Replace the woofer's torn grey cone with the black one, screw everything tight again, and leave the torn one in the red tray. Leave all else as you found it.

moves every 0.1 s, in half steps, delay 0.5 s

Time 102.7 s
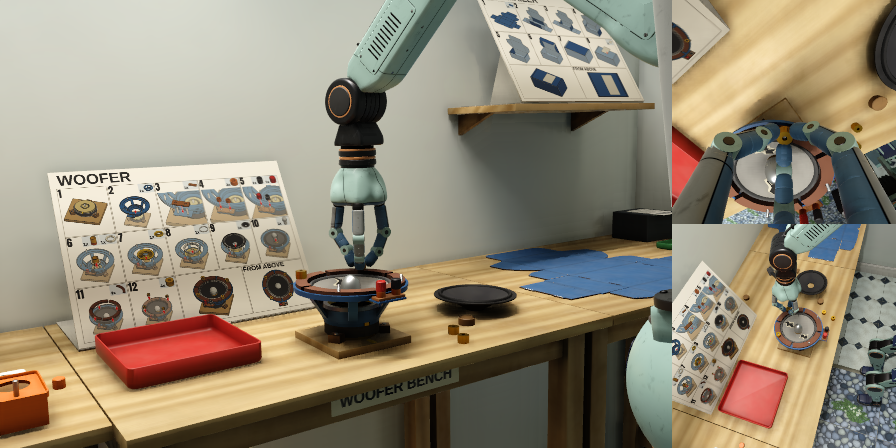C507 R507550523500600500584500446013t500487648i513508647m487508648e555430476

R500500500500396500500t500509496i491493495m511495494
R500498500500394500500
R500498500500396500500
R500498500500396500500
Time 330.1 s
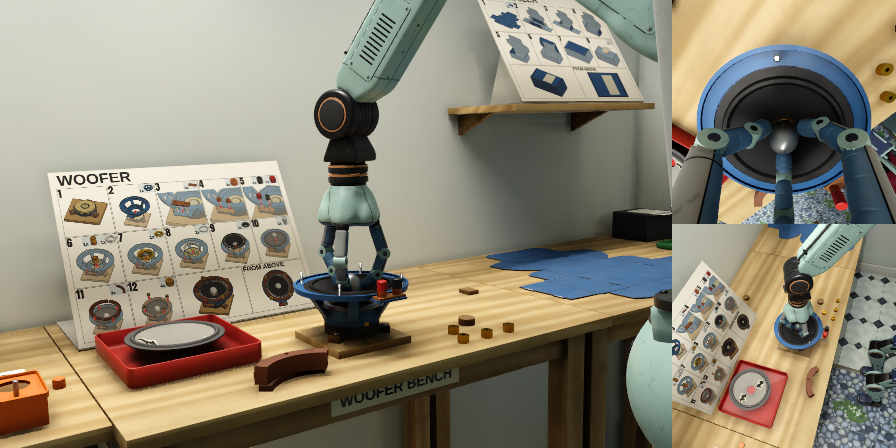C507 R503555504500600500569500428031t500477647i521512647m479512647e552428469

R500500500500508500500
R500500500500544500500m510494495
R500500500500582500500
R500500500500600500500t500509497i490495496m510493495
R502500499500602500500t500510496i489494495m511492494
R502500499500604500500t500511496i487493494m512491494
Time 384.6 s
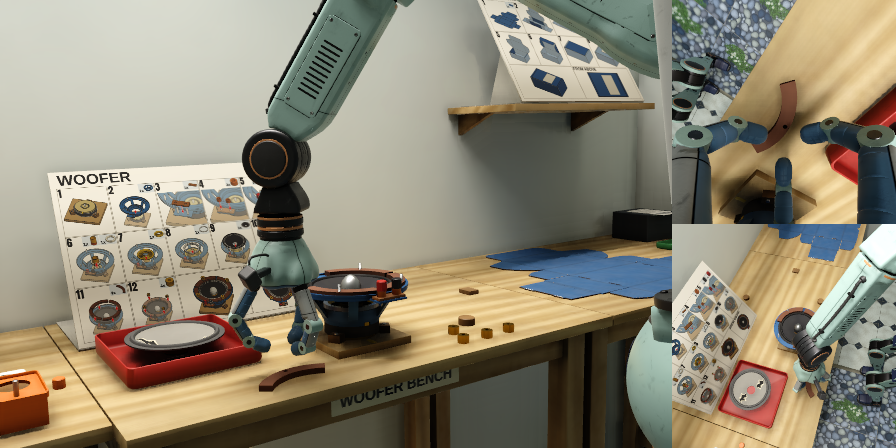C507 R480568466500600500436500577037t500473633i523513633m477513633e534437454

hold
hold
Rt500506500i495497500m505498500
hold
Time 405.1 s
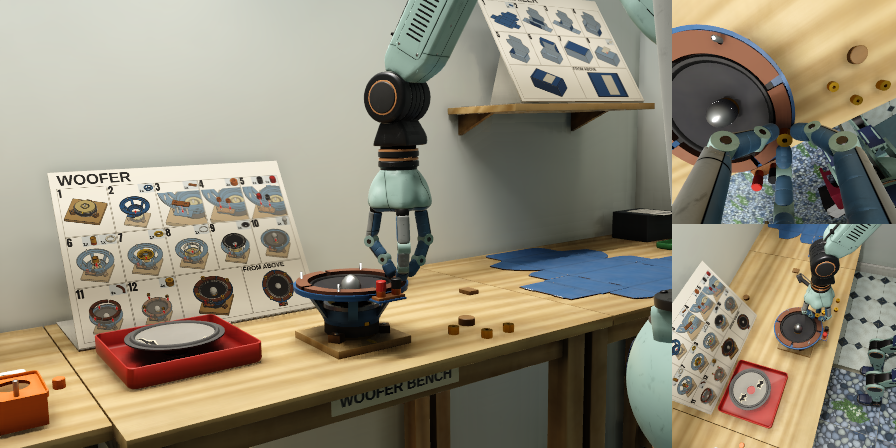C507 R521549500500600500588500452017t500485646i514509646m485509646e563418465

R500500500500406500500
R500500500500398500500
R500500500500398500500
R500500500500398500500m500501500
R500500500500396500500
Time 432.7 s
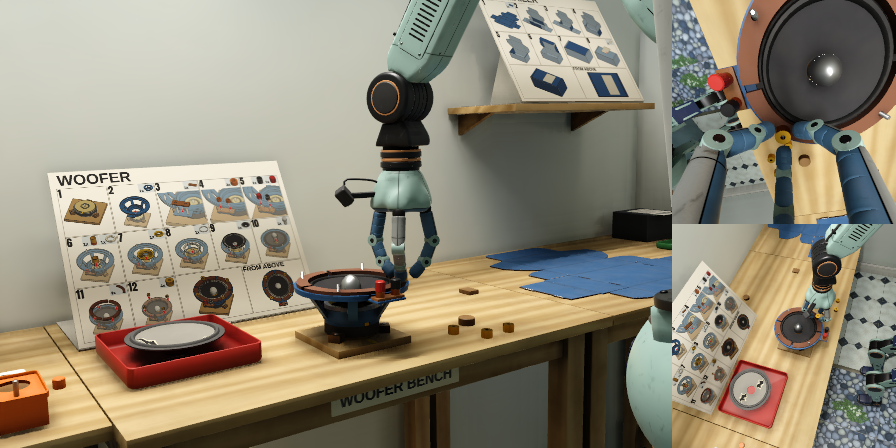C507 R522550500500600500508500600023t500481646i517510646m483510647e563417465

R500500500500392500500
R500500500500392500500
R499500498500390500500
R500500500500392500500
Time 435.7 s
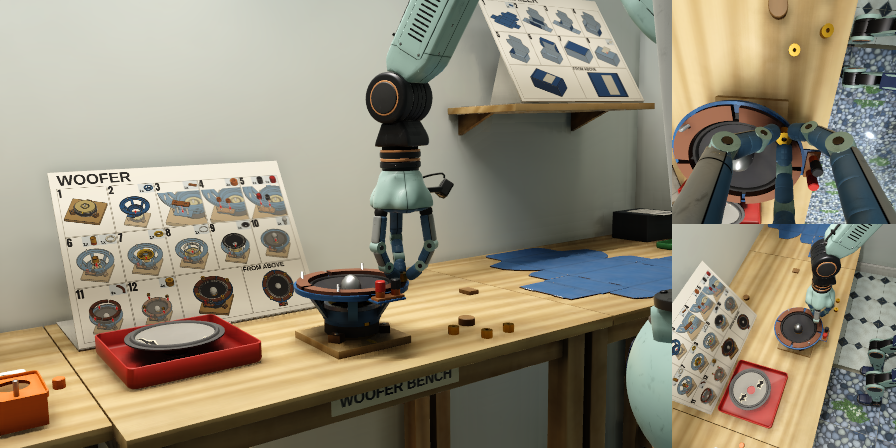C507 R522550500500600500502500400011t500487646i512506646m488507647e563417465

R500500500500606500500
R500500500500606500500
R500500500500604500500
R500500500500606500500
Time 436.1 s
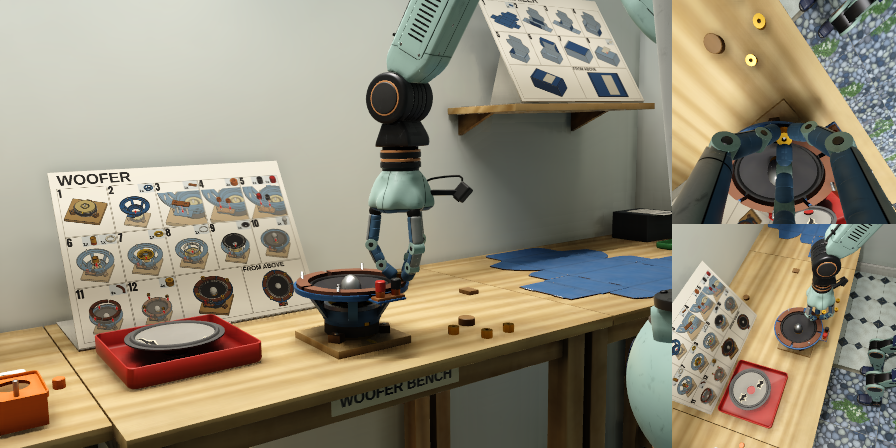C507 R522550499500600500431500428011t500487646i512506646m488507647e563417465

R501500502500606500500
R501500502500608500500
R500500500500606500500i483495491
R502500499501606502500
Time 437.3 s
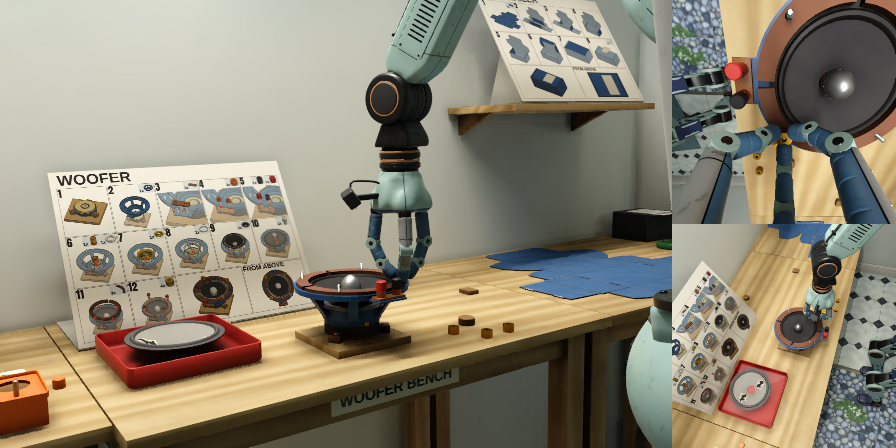C507 R521550499500600500504500600010t500488646i512506646m488507647e563417465

R501500502501608502500
R501500502501604502500m511486491
R500500500500598500500
R500500500500564500500
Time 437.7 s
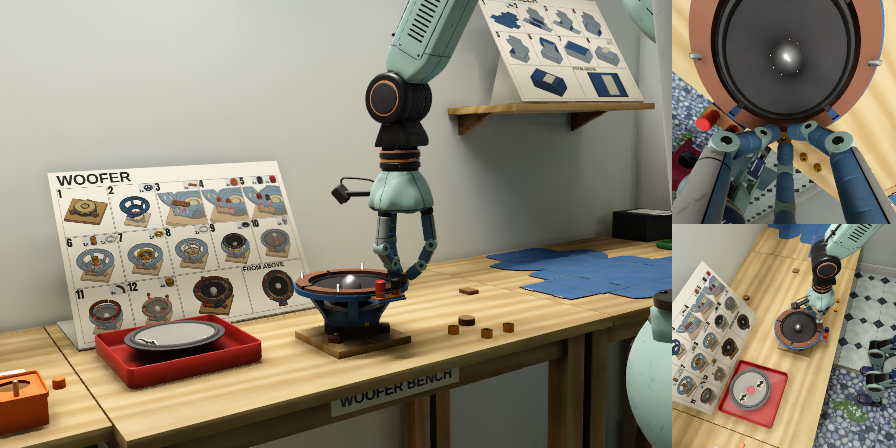C507 R522550499500600500574500567011t500487646i512505646m490508647e563417465

Rt500513493i483499491m511483490
R500500500500504500500
Ri483500492m511481490
Rt500510495i487500494m511490493
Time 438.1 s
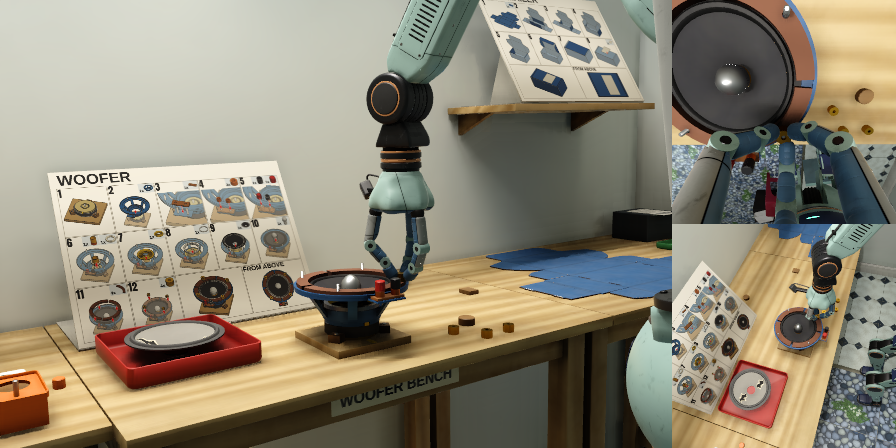C507 R522550499500600500600500493011t500486646i512505646m492509646e563417465

Rt500503499i496500499m503495498
Rt500499500i501501500m500501500
Rt500497500i503502500m497501500
R500500500t500495500i504503500m495502500
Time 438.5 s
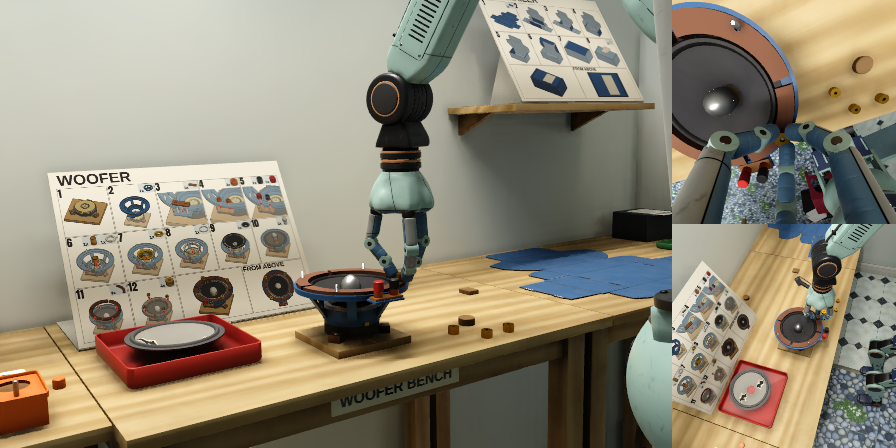C507 R522550499500600500594500466010t500486646i511504645m490510647e563417465

Rt500493500i506506500m492501500
Rt500496500m493500500
Ri503504501m496499500
R500496500500498500500
R500478500500490500500
R501460502500474500500m500499500
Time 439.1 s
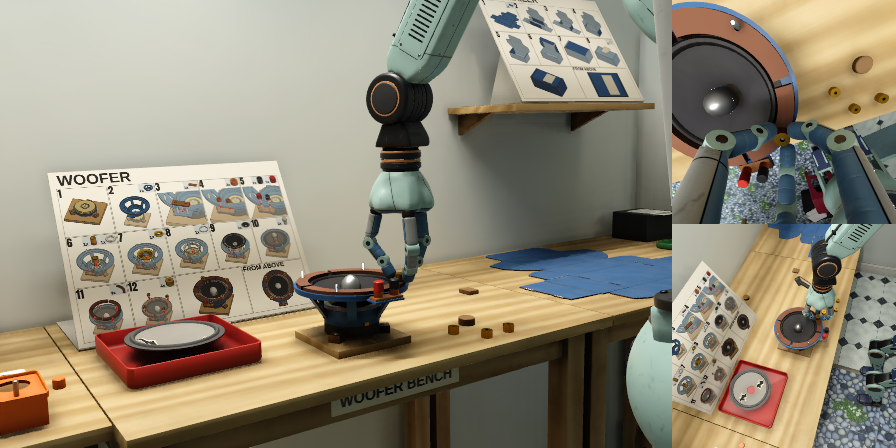C507 R522550499500600500594500466018t500482646i514506646m487512647e563417465

R507460503500442500500
R513472506500414500500
R521486508499400498500
R526492512499398498500
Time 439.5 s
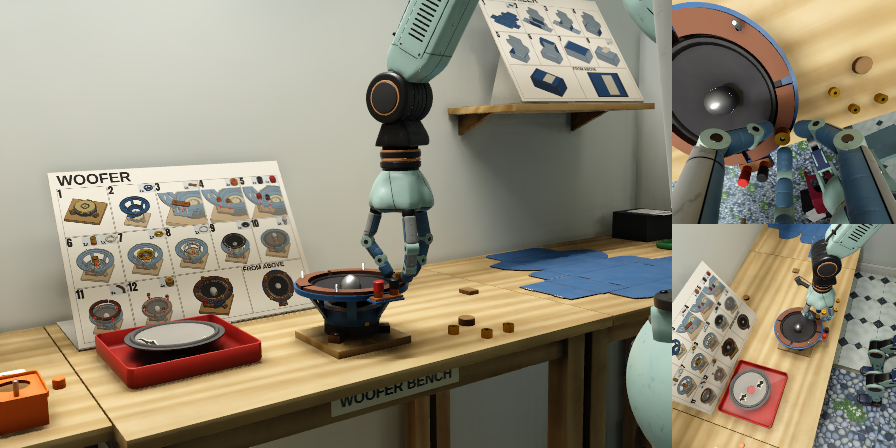C507 R522549499500600500594500467027t500479646i518510647m482511647e563417465

R530496514500396500500
R530498514500396500500
R529500512502396499500
R527502514502398499500
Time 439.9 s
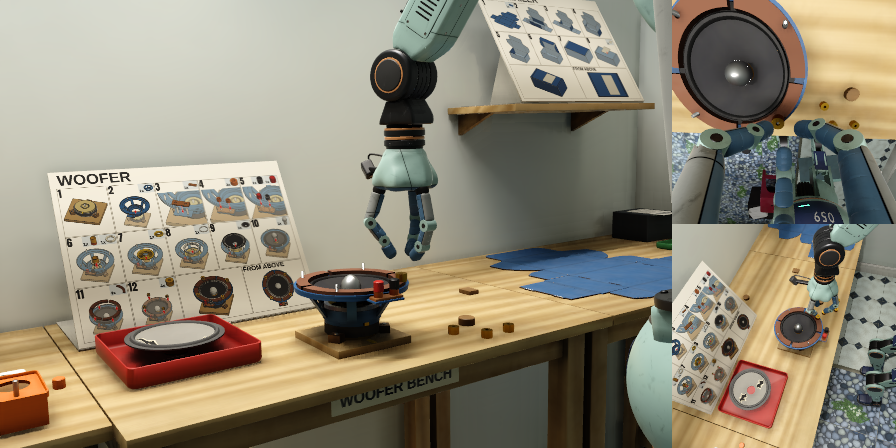C507 R524541500500600500599500516026t500479646i518510647m482511647e567413462

R529504512499398498500
R529506512499396498500
R526512512500396500500
R524516511500396500500
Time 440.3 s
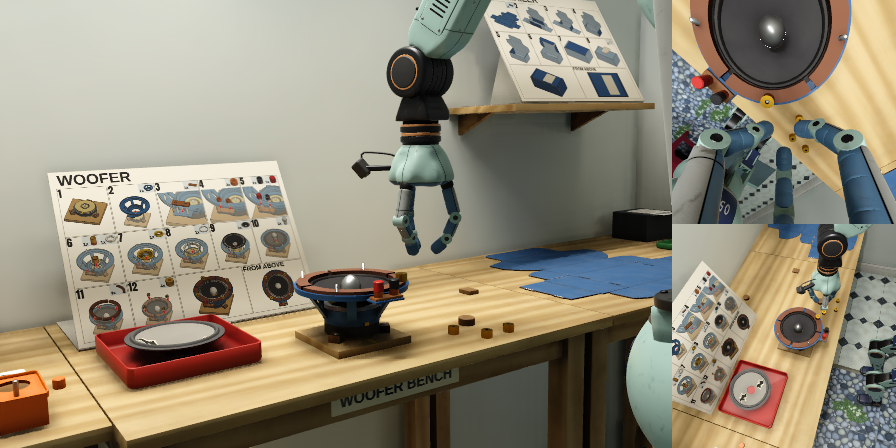C507 R530541503500600500557500582026t500479646i518510647m482511647e571412462

R521520511502398499500
R517524508502398499500
R513528506500396500500
R512530504499398498500
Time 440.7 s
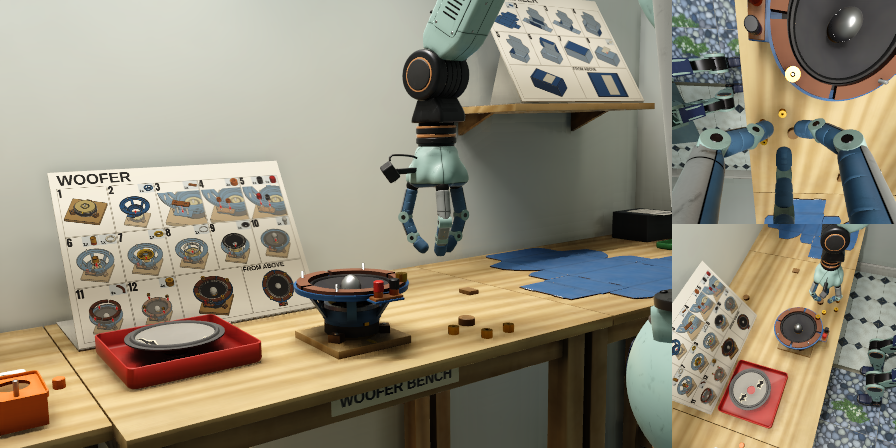C507 R536542506500600500482500598026t500479646i518510647m482511647e573412463

R508530505502396499500
R506532501502396499500
R504532502500398500500
R503530501500398500500
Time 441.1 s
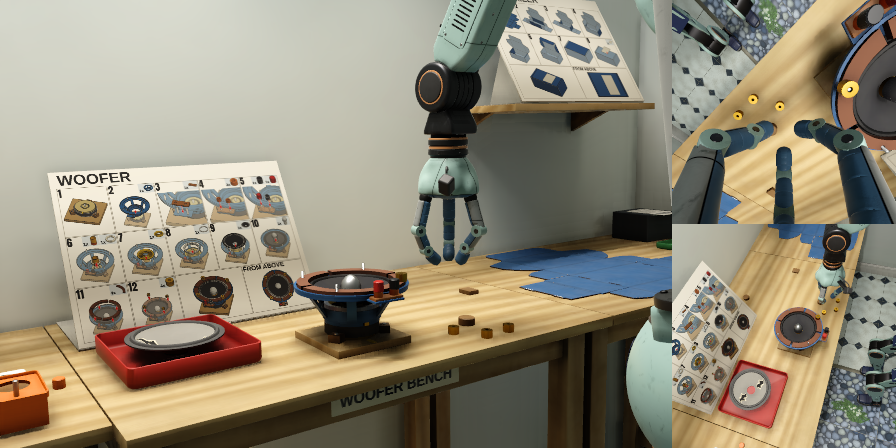C507 R541547508500600500418500557026t500479646i518510647m482511647e573413466

R501530502502396499500
R500534500502400499500
R498542501500426500500
R500548500500454500500
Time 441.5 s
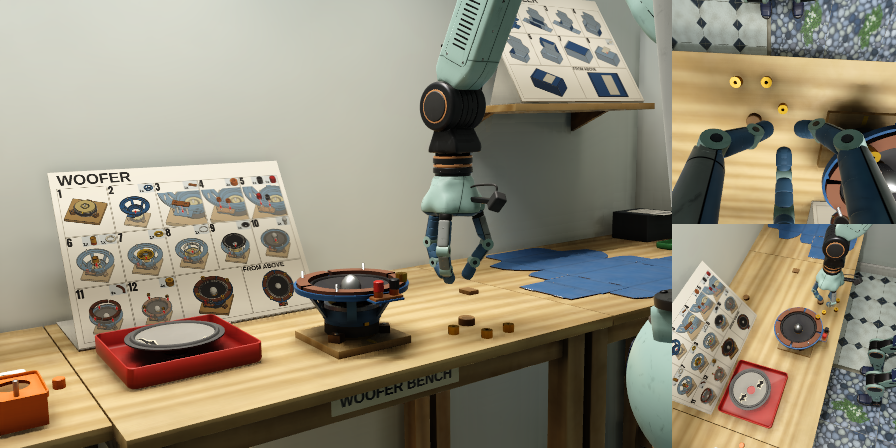C507 R542554509500600500402500482026t500479646i518510647m482511647e571416470

R500532500500478500500
hold
R502500499
R502500499500500500500
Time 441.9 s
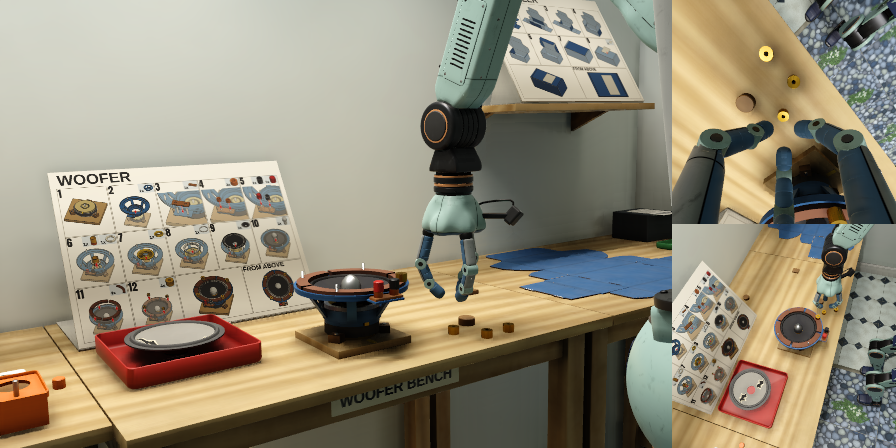C507 R543561509500600500440500420026t500479646i518510647m482511647e568421475

hold
R500502500
R500518500
R500534500
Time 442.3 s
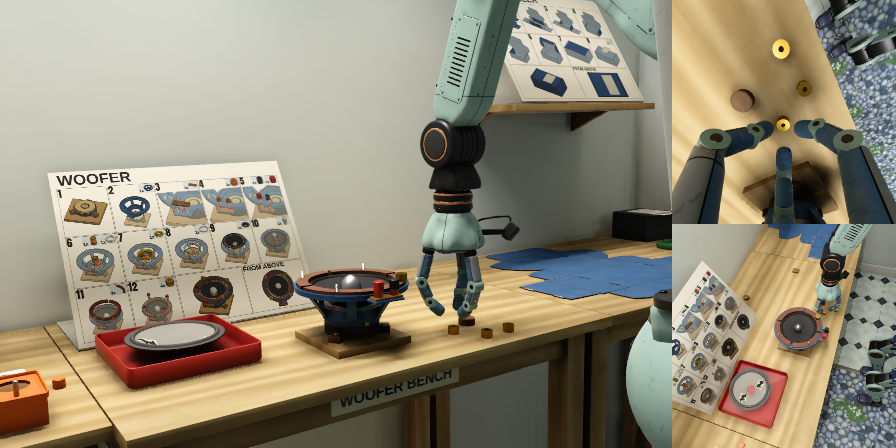C507 R542567509500600500452500412026t500479646i518510647m482511647e566425478

R499534503
R499524503
R500514500
hold
hold
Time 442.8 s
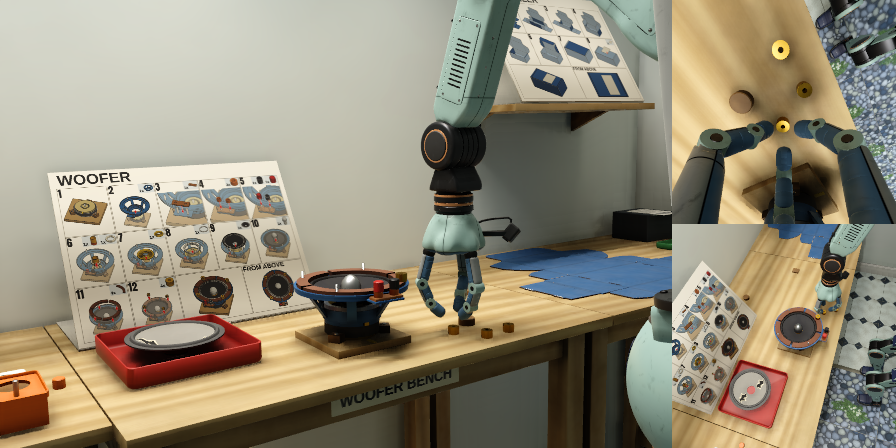C507 R543568509500600500452500412026t500479646i518510647m482511647e565426479

hold
Rt500504501i495498500m505497500
hold
Rt500504500i495497500
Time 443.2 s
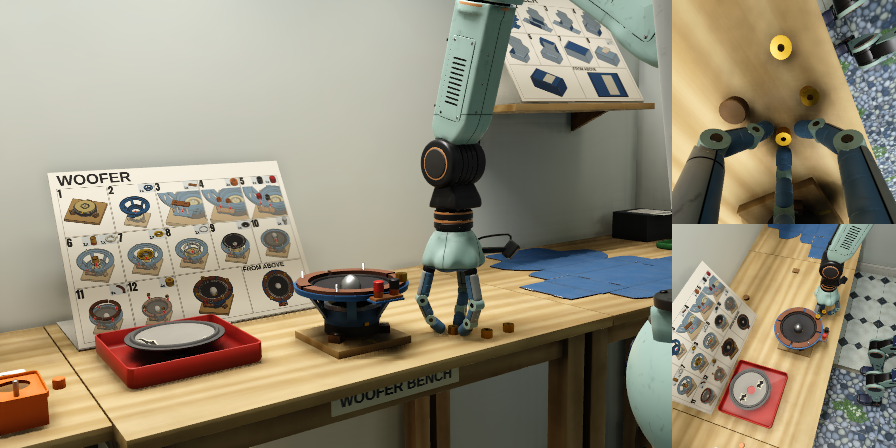C507 R543574509500600500452500412026t500479646i518510647m482511647e563430482

Rt500506500i495497500m505497500
Rt500506500i495497500m505497500
Rt500505500i495497500m505497500
Rt500503498i496498498m504498498
Rt500506496i492495495m508495495
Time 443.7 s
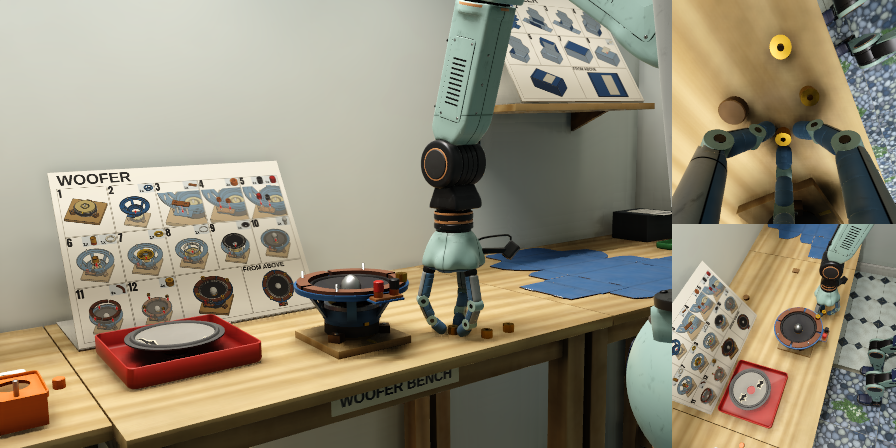C507 R543574509500600500452500412020t500481647i515509647m485509647e563430482

Rt500509494i489493492m512493492
Ri489493493
hold
Rt500509496m510494494
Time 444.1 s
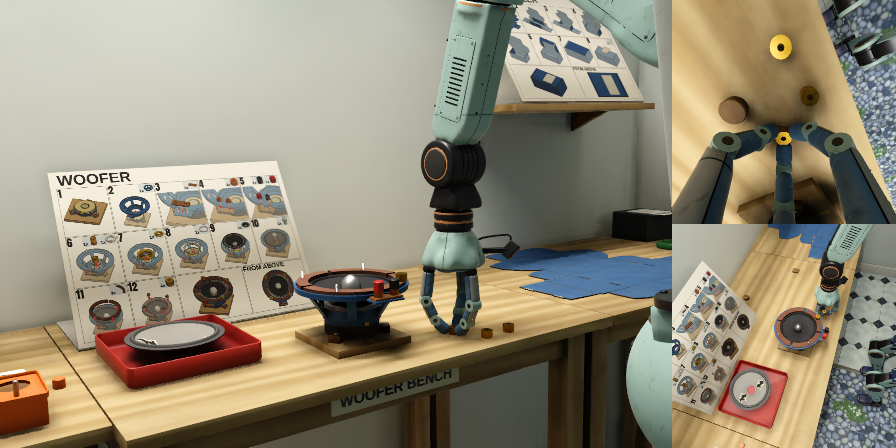C507 R543574509500600500452500412013t500485648i512507648m488507648e563430482

hold
hold
R500478500
R500452500
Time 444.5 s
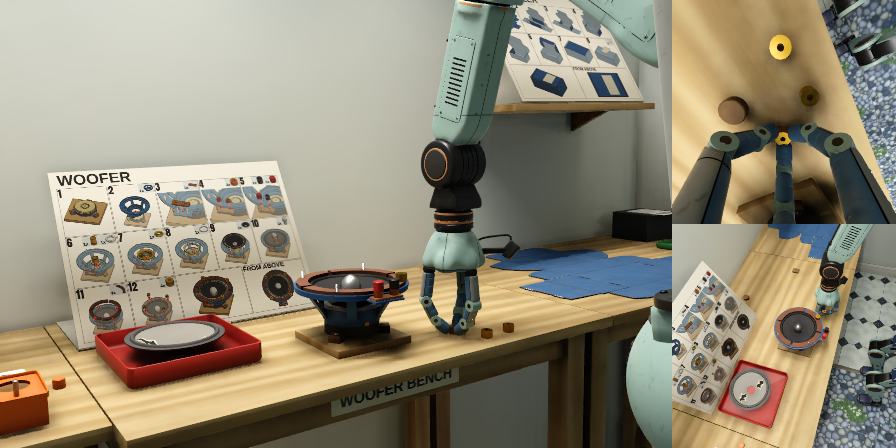C507 R543574509500600500452500412011t500485646i511507646m489507647e563430482

R500422500
R499402498
R486392492
R468398482
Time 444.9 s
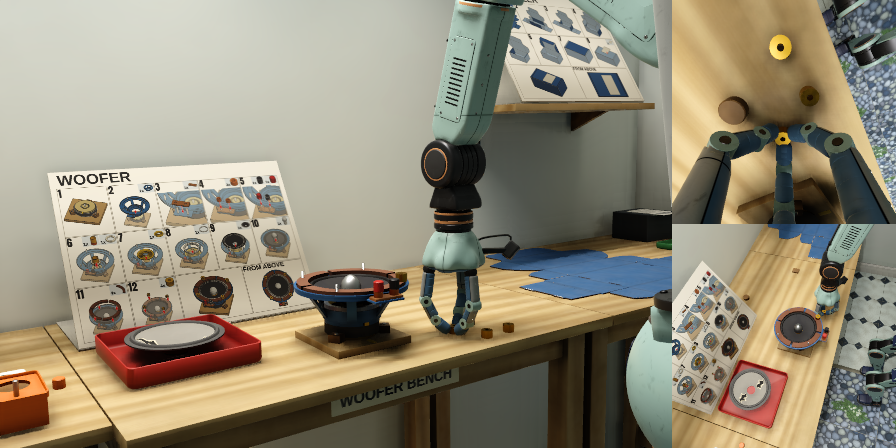C507 R543574509500600500452500412011t500485646i511507646m489507646e563430482

R439426467
R413454455
R398482451
R394498448i491493494m509493494
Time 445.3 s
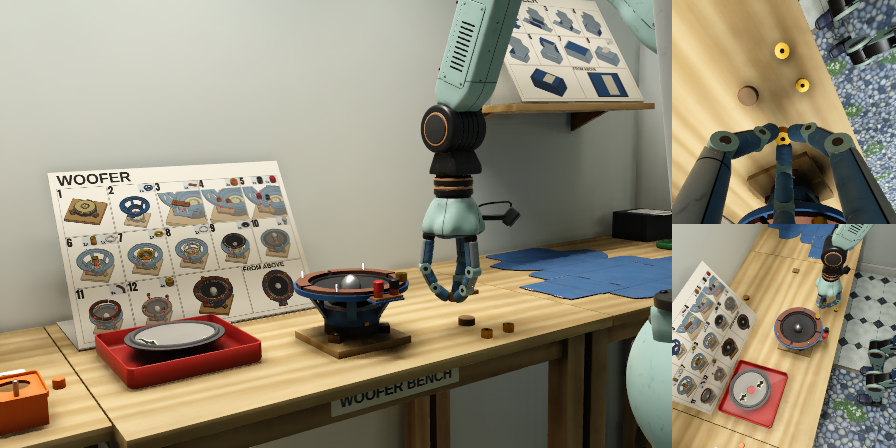C507 R542558509500600500452500412011t500485646i511507646m489507646e569419474

R396504447
R399504448
R409504453
R427502463
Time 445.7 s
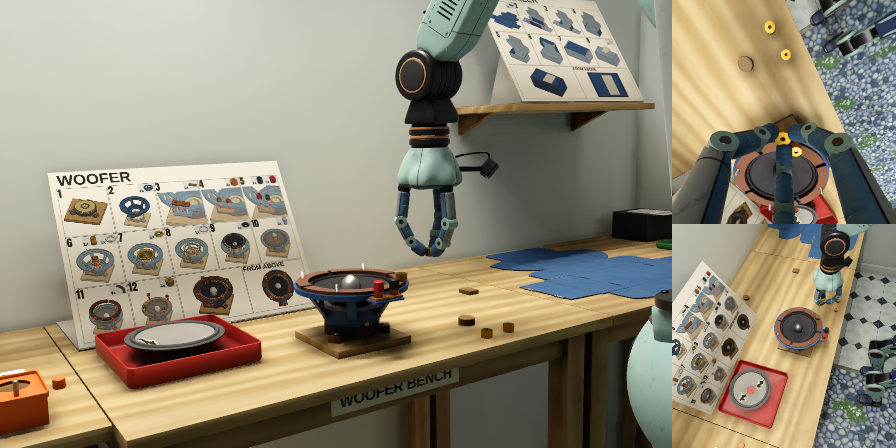C507 R530541503500600500452500412011t500485646i511507646m489507646e571412462

R459502481
R487500494
hold
R500500500
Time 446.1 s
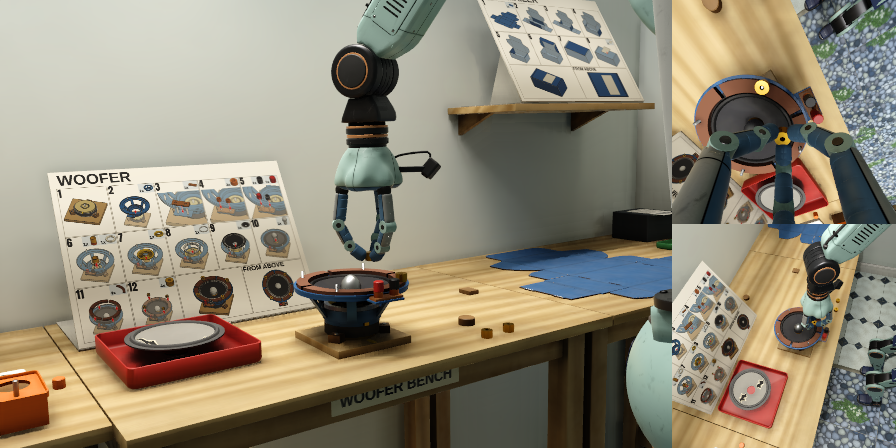C507 R507541491501600500452501412011t500485646i511506646m488506646e560416459

R500504500
R500520500
R501534497
R501532497i492492495
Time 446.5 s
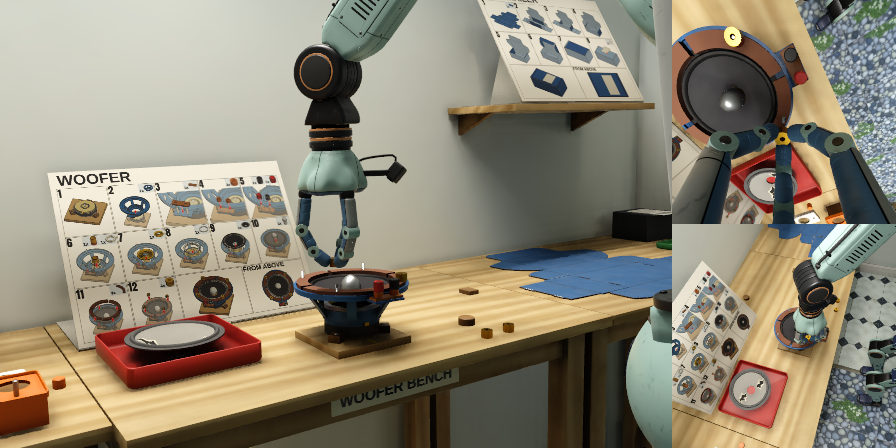C507 R497541485501600500452500412011t500485646i511506646m488506646e555419457

R500522500
R500516500
R502514499
R500508500
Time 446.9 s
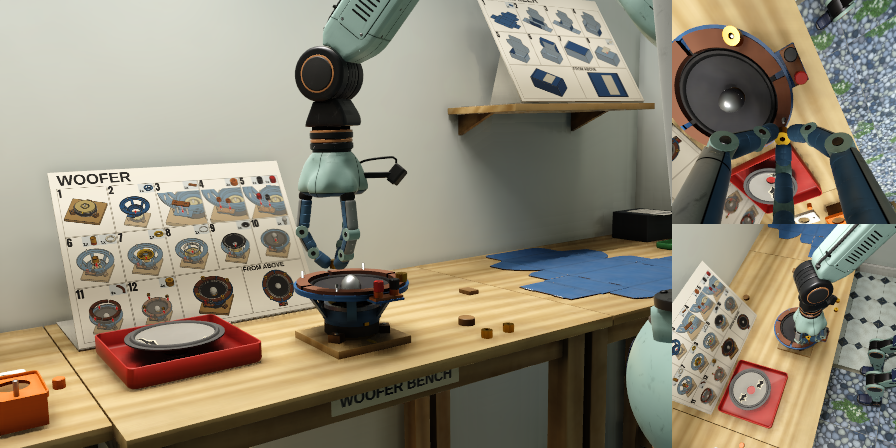C507 R497543485500600500452500412011t500485646i511506646m488506646e554419458

R500502500500508500500
R500500500501544502500
R498500501501584502500
R499500503500602500500
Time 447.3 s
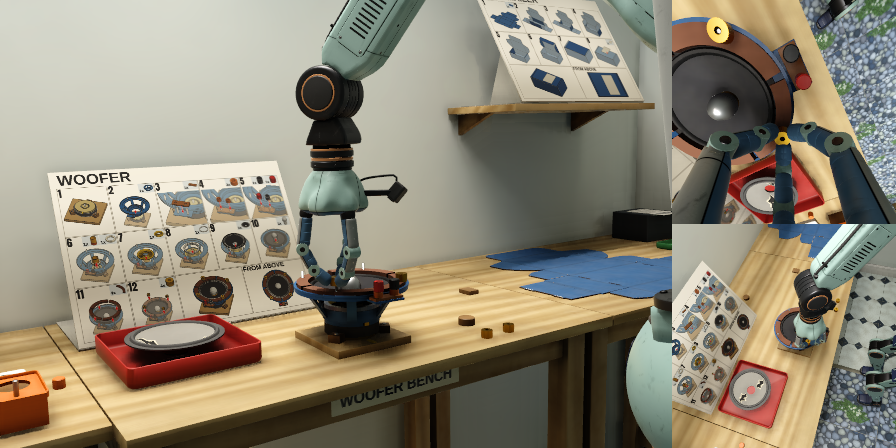C507 R497549485500600500452500412011t500485647i511506646m489506646e551422459

R501502502498608501500
R501502502498606501500
R501500502500606500500i490494494m508492495
R501500502500608500500
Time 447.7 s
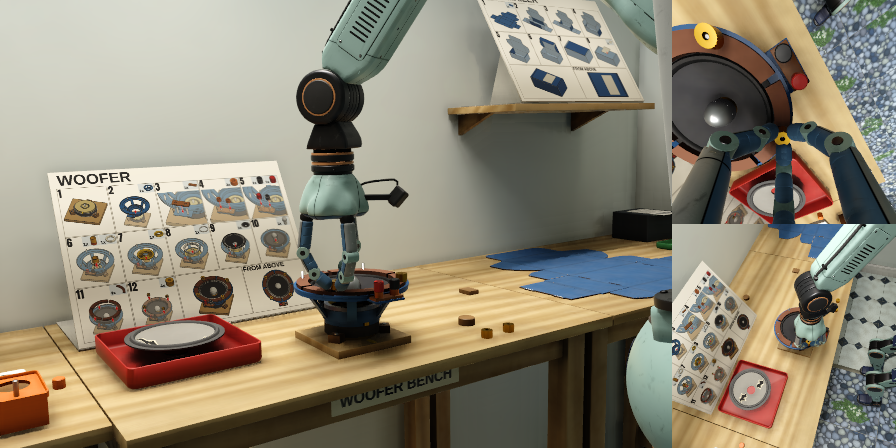C507 R497549485500600500440500420011t500485647i512505646m489506646e551422459

R500500500500606500500
R501500502498606501500
R501500502498606501500
R502500499500606500500
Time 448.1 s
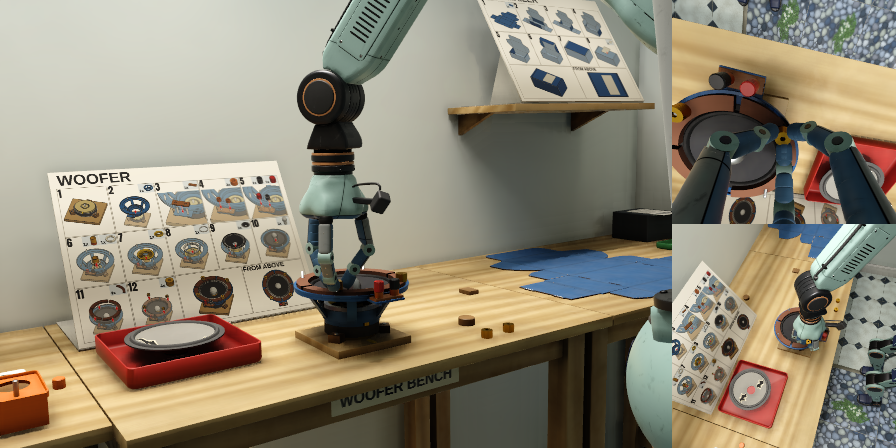C507 R497550485500600500401500487011t500485647i512505646m489507646e551422459

R502502499500606500500
R502500499501608502500
R502500499501606502500
R502502499500606500500
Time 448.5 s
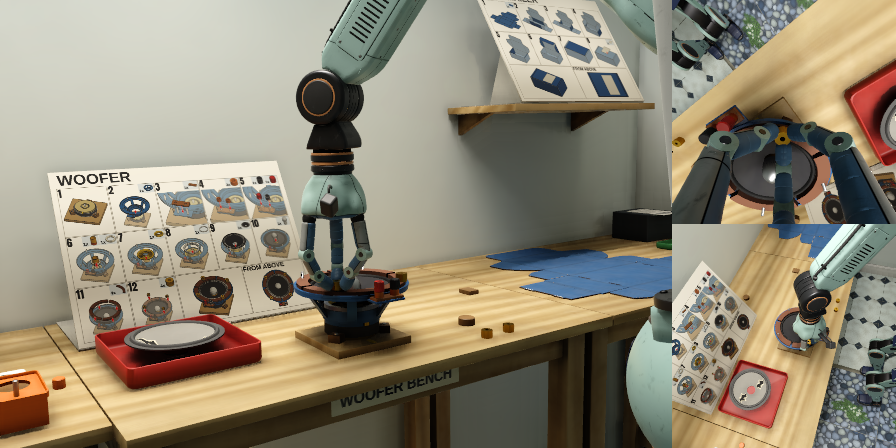C507 R497550486500600500422500563011t500485647i512506646m489506646e551422459

R502500499500606500500
R500500500500606500500
R499500498500608500500
R501500497500608500500
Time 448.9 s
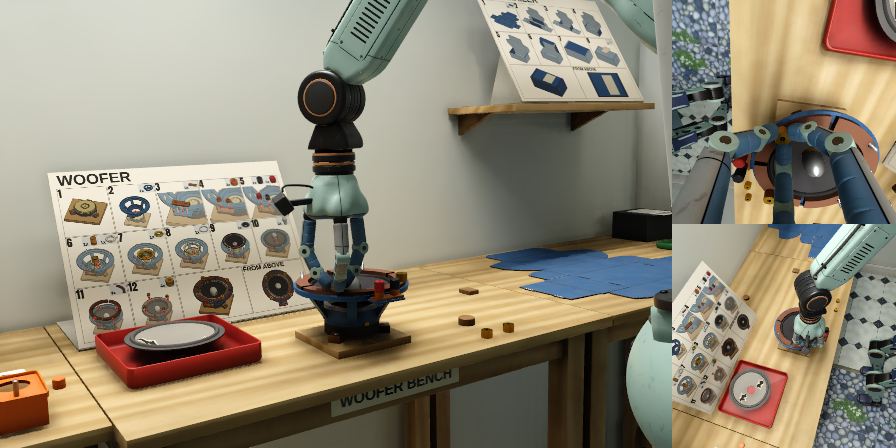C507 R497550486500600500492500600011t500485647i511506646m489506646e551422459

R501500497500606500500t500510495i491494495
R499500498500606500500
R499502498501600502500
R499500498501560502500
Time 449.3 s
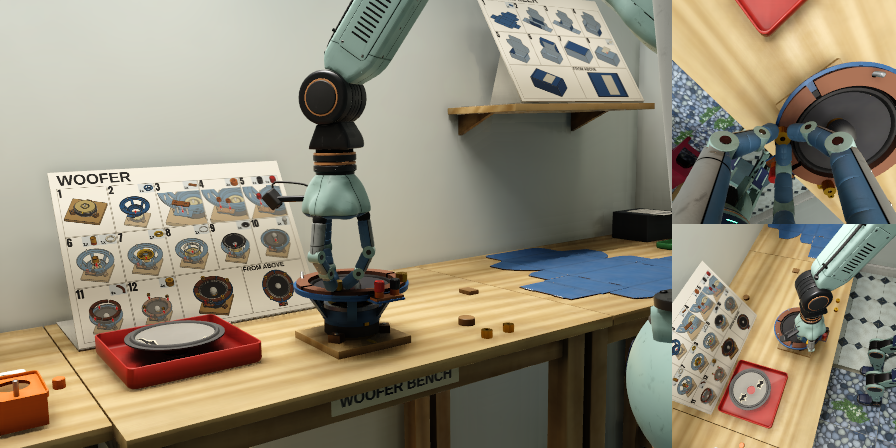C507 R498550486500600500567500575011t500485647i511506646m489506646e551422459

R500500500500522500500
hold
hold
Rt500507496i492495496m506494496
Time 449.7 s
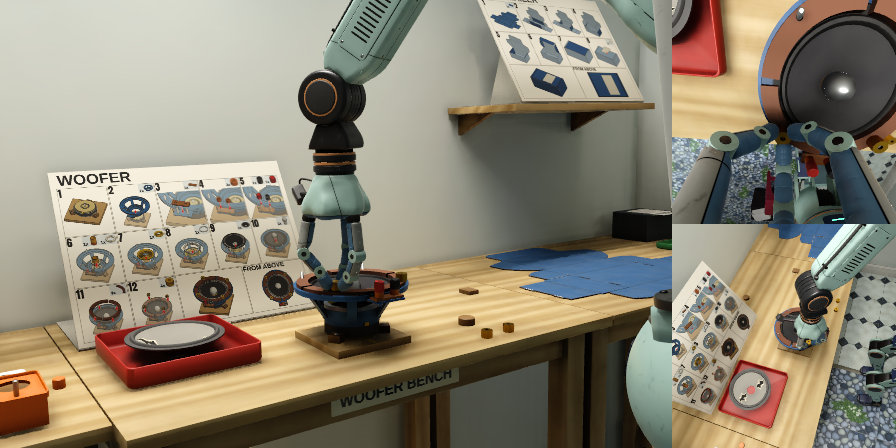C507 R498550485500600500600500502011t500485646i512506646m489506646e551422459

Rt500503499i497498499m502498499
Rt500499500i501501500m499501500
Rt500497500i503502500m497502500
Rt500496500i504502500m497502500
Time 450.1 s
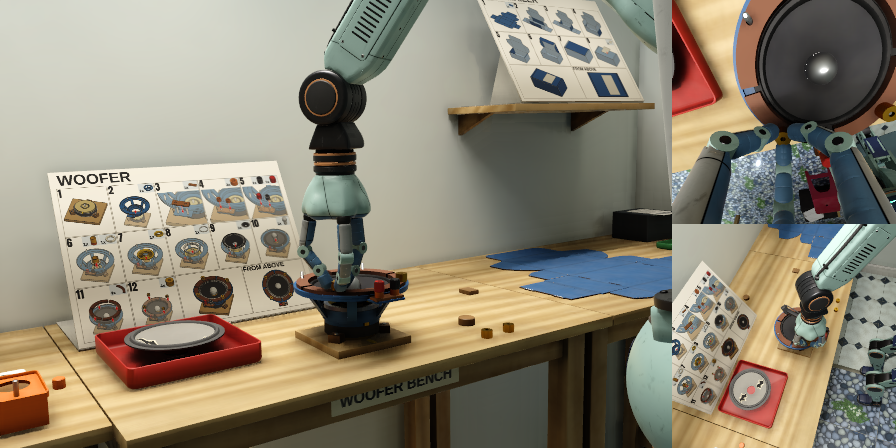C507 R498550485500600500597500475011t500485646i512506646m489506646e551422459

hold
Rt500499500i503501500m497501500
Ri501501500m498501500
R500500500500492500500i501501500
R500500500500456500500
R500500500500418500500
R500500500500400500500t500499500
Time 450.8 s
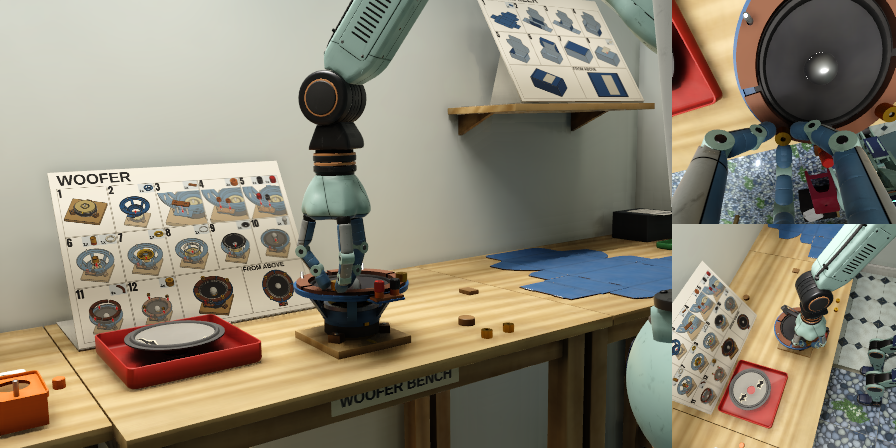C507 R498550485500600500597500475019t500481647i515508647m485508646e551422459

R500500500500398500500
R500500500500398500500
R500498500500398500500
R500498500500396500500
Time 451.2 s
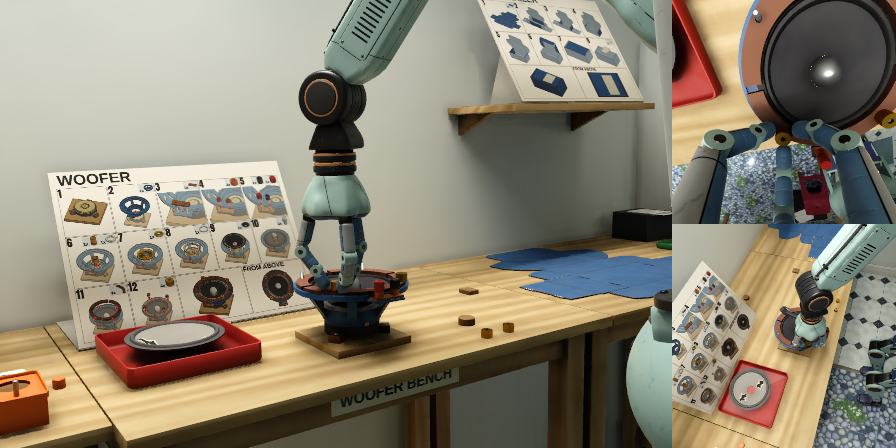C507 R498550485500600500599500489022t500481646i517509647m484509646e551422459

R500500500502396499500
R498500501502396499500
R498500501499396498500
R500500500499396498500
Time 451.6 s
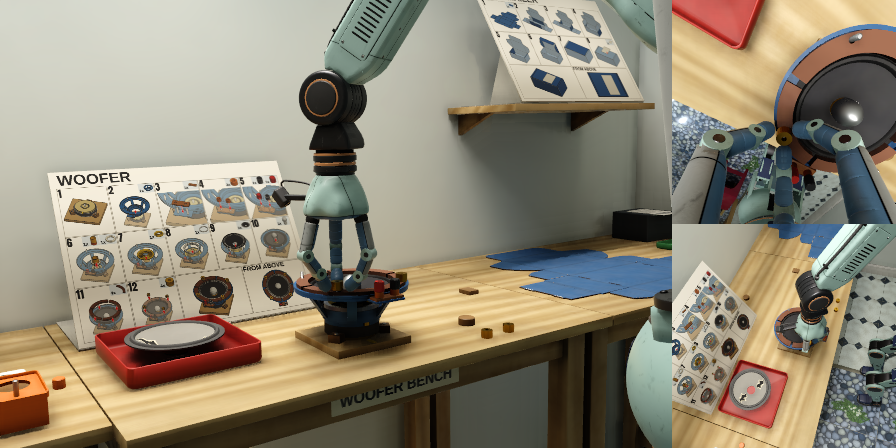C507 R498550485500600500579500561023t500480646i517509647m483509646e551422459

R500500500500398500500
R500500500500396500500
R500500500500398500500
R500500500500396500500
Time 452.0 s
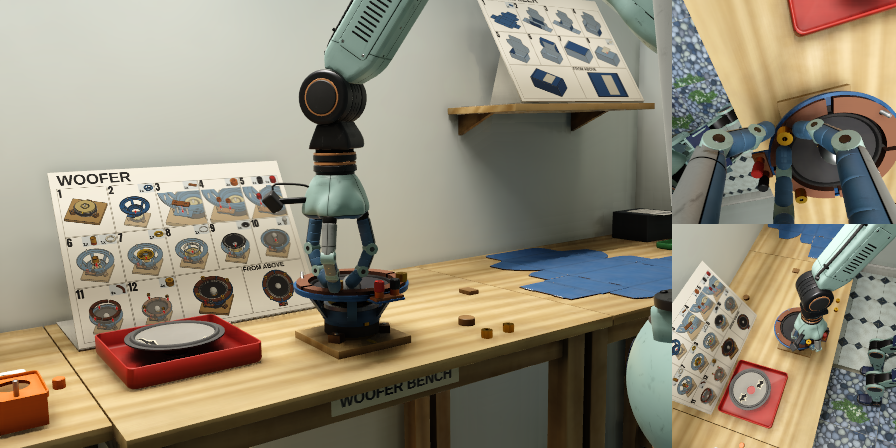C507 R498549485500600501512499599023t500480646i517509647m483509646e551422459

R500500500500396500500
R500500500502398499500
R500500500502398499500
R500498500499398498500
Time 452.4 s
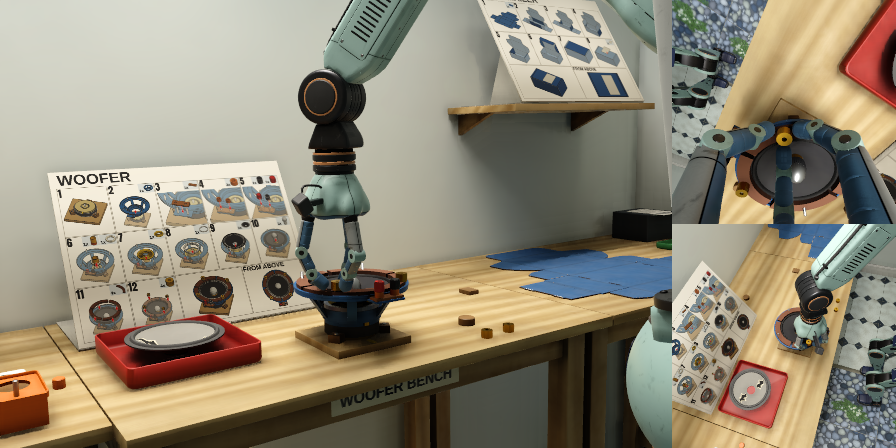C507 R498549485500600500438500579023t500480646i517509647m483509646e551422459

R500498500499398498500
R498500501500396500500
R500500500500396500500
R500500500500396500500
